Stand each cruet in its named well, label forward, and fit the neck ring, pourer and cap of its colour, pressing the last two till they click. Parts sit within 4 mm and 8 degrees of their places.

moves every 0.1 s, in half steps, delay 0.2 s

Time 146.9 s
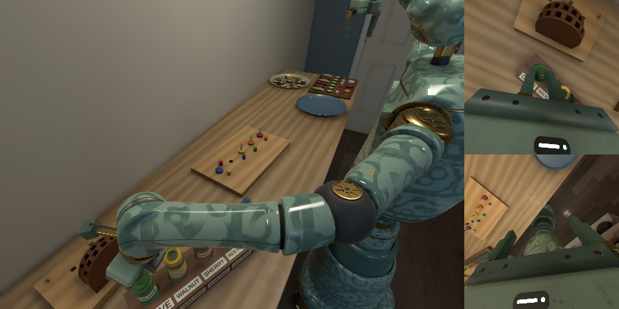C538 R623549501500600500594500534110e687527513 L441620311463592515534499594025e534568304

L503456503500500500511
L510434520
L521430544499502498500
L531452572499504498500
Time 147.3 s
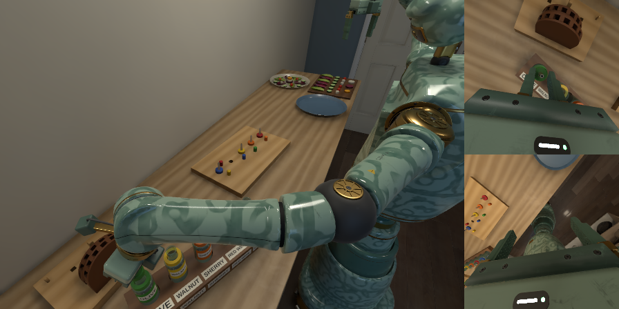C538 R623549500500600500594500534110e687527513 L441616311463592515534499594026e535567304

L539482595499504498500
L544502604499504498500
L546512606499504498500
L546518606499504498500
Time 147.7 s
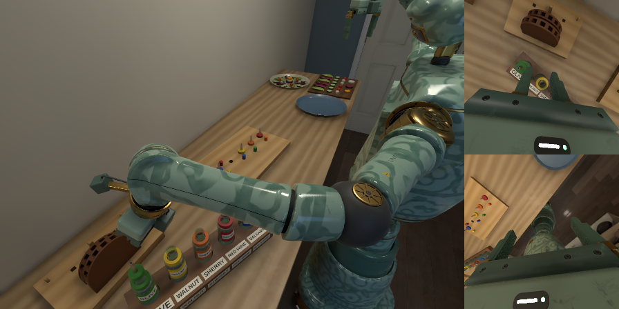C538 R623549501500600500594500534110e687527513 L447606325464592515536499593036e537566301

L545520604499504496500
L545522604501504496500
L545524604501504498500e482492517
L545524604501504498500e478490525
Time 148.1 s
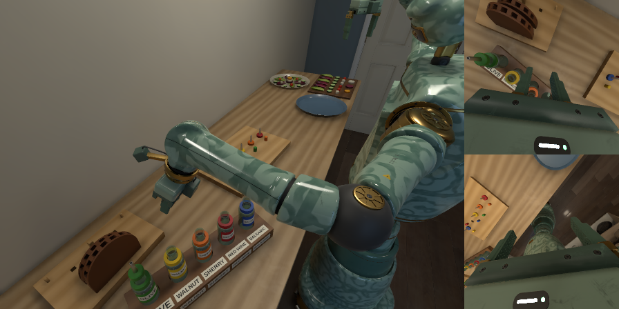C538 R623549501500600500594500534110e687527513 L457609348465593514538500592036e537567301

L545522604501504498500e474492532
L545524604499504498500e470494540
L545522602499504498500e468490548
L545522602499504496500
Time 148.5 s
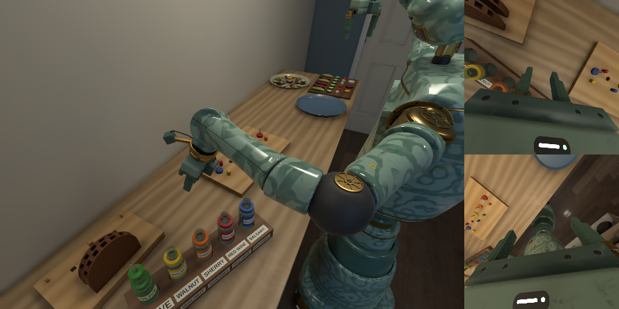C538 R623549501500600500594500534110e687527513 L467614369467593515540500592036e533565306

L545522602
L545524604499504498500
L545524604501506498500
L545524602
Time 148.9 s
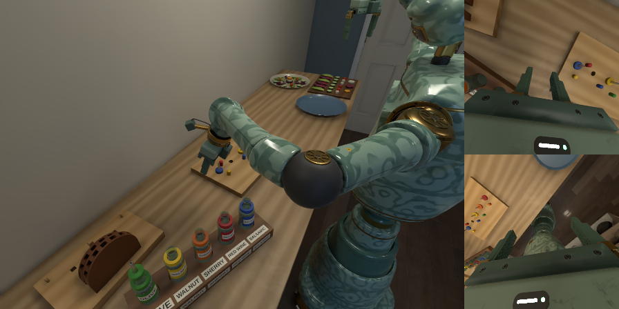C538 R623549501500600500594500534110e687527513 L476619391469594514542501591036e525563318

L544522600499504498500e476496584
L547522601
L546522599499504498500
L545526602499504498500
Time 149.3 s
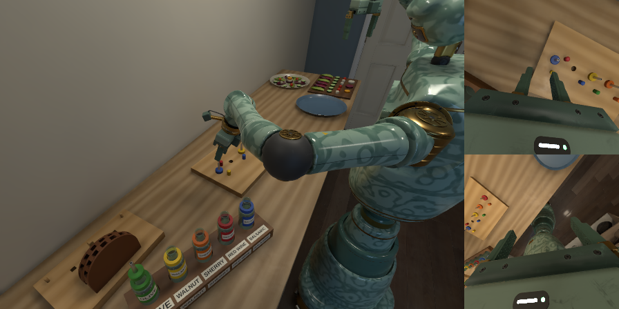C538 R623549501500600500594500534110e687527513 L486625413470594514545501589036e519563335

L544526600499504498500
L544526598
L544528598500504500500
L540532591499504498500
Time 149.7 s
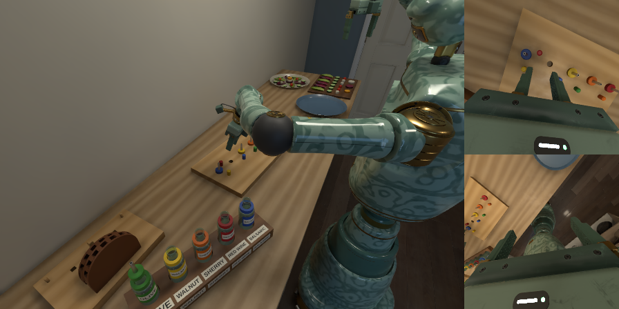C538 R623549501500600500594500534110e687527513 L497631437472595514547501588036e517566361

L533530574
L522526548
L511518526
L505512509
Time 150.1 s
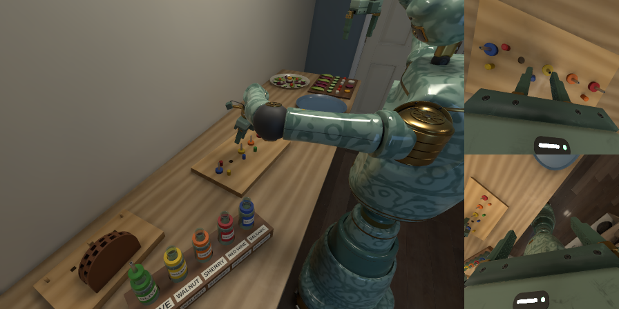C538 R623549501500600500594500534110e687527513 L504637454473595513549501587036e520570375

hold
L500502500
hold
hold
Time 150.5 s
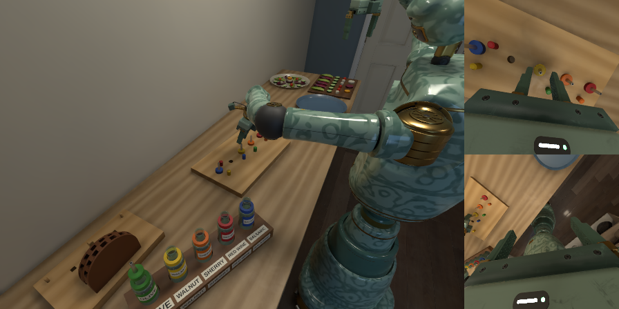C538 R623549501500600500594500534110e687527513 L506640458473595514549501587036e521572379

hold
L501512498500502500496
L501530498500502500493
L499544498
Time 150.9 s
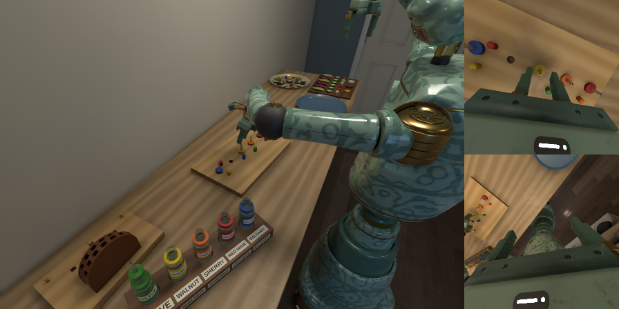C538 R623549501500600500594500534110e687527513 L506640458473595514549501587036e521572379

L499548498500500500496
L502538499
L502522499500500500497
L500510500
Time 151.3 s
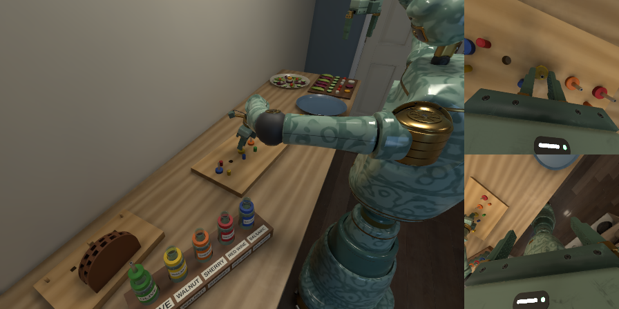C538 R623549501500600500594500534110e687527513 L506649457474595514550501587025e522577379

L500504500
hold
L500500500500500500478
hold
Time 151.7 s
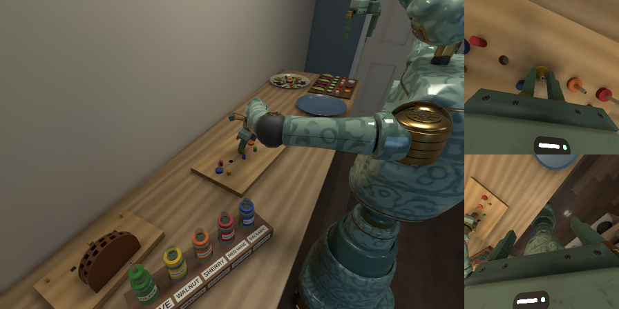C538 R623549501500600500594500534110e687527513 L506652458473595514550501587022e522579380

L499500498
hold
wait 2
L502476499
L498452494
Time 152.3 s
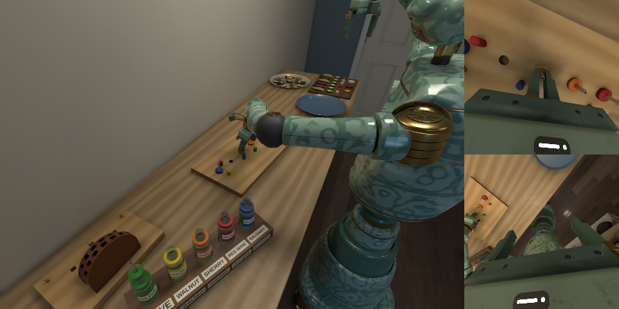C538 R623549501500600500594500534110e687527513 L506652458474595514550501587009e522579380

L490434472
L480428441
L471438419
L467452405
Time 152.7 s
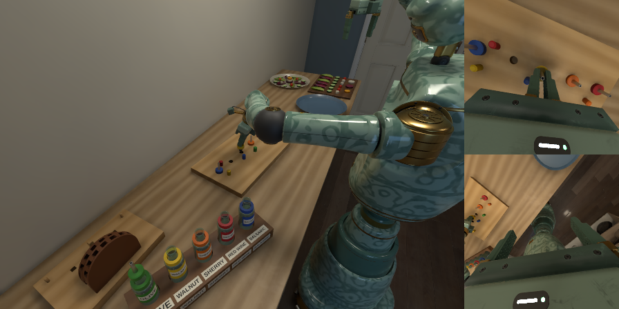C538 R623549501500600500594500534110e687527513 L504641453473595514550501587009e520574376

L466462399500500500500
L465466398e498472397
L462468394
L462472394
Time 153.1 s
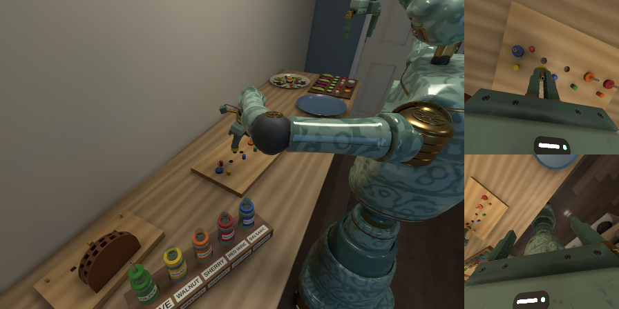C538 R623549501500600500594500534110e687527513 L497631434473595515550500587009e517567357

L462474394
L462476394
L462476394
L462476392
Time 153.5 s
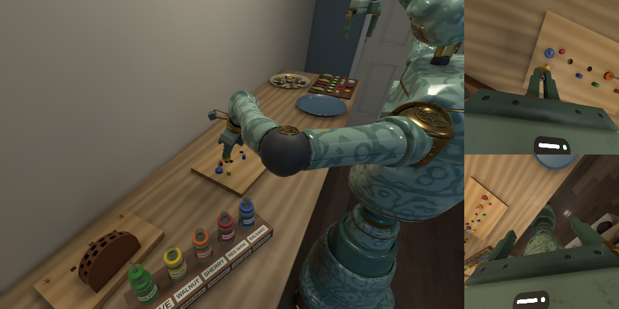C538 R623549501500600500594500534110e687527513 L489625411473595515550500587009e519563335

L464476394
L465476396
L463476396
L462476394
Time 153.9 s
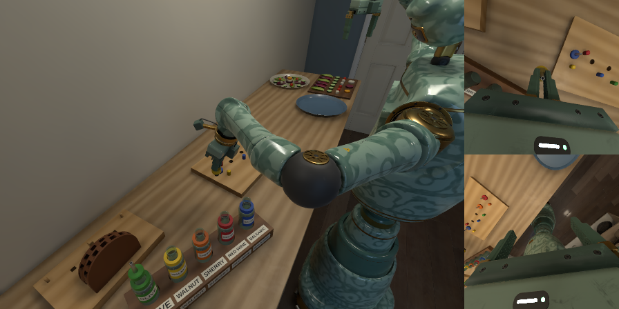C538 R623549501500600500594500534110e687527513 L481620389474595515550500587009e526564317

L462476394
L462476394
L463478396
L462478394
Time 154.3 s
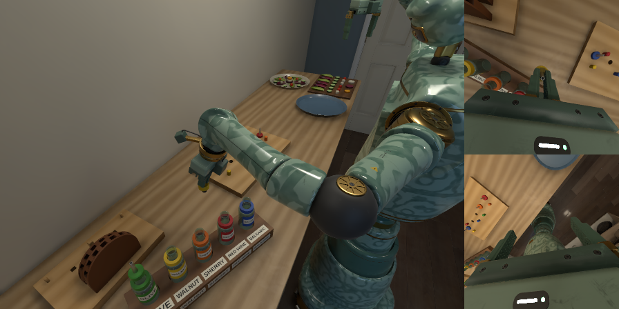C538 R623549501500600500594500534110e687527513 L473615366474595516550500587009e534566304

L464480394
L465482396
L465486398
L467492403
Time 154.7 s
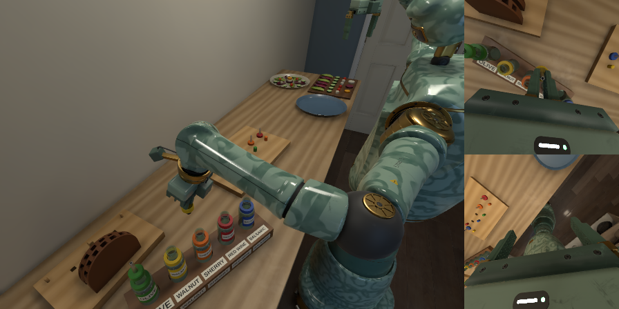C538 R623549501500600500594500534110e687527513 L465611344474595516550499586009e540568298

L473502425
L482514449
L491520474
L497522490
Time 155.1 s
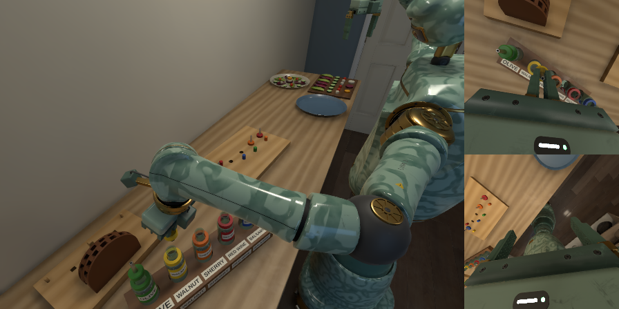C538 R623549500500600500594500534110e687527513 L458610326474595516550499586009e541568296

L500514500
L501506502
hold
hold
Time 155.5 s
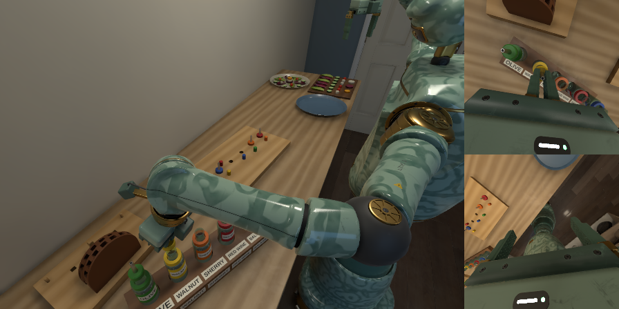C538 R623549501500600500594500534110e687527513 L457614324474595516550499587009e542569296

hold
L501504502
L501510502
L500510500498500499500
L500508500
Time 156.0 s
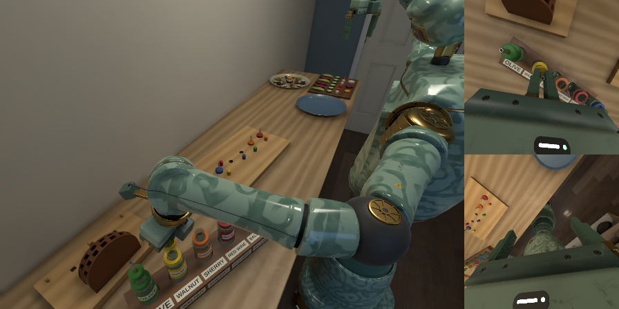C538 R623549501500600500594500534110e687527513 L457615324474595516550499587009e542569296

L500506500500500500500
L500506500
L502504499
hold
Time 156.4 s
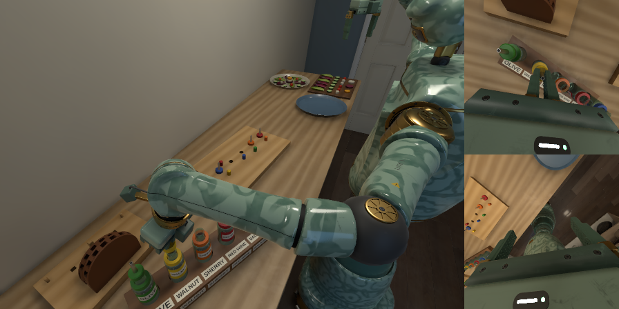C538 R623549501500600500594500534110e687527513 L457617324475596515550500587009e541569297

L500500500
hold
L500500500
L502510499
L502518499
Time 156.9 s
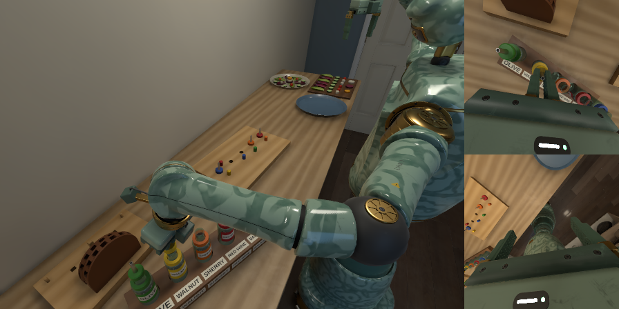C538 R623549501500600500594500534110e687527513 L457617324475596515550500587009e541569296

L500522500
L500520500
L502520499
L499526498
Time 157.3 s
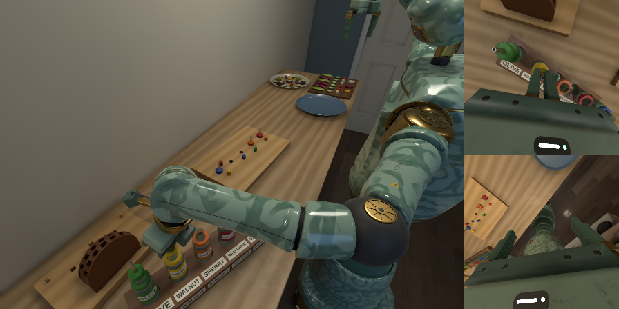C538 R623549501500600500594500534110e687527513 L457620324474595515550500587009e541570296

hold
hold
hold
L499514498
